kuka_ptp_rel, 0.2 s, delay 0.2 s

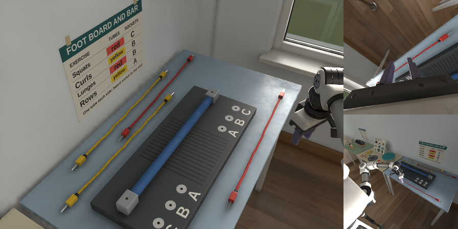R joints -63 102 76 127 -107 -85 -35, 623 -47 194, 7 -13 -99, 52 85 -8, 36. Torso joints 598. Base. Camera 648 675 855, 36 -64 -68, -88 -48 0

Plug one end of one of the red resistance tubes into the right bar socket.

PTP_REL {A1 7.06, A2 -0.89, A3 2.36, A4 -3.52, A5 1.96, A6 2.38, A7 3.87}
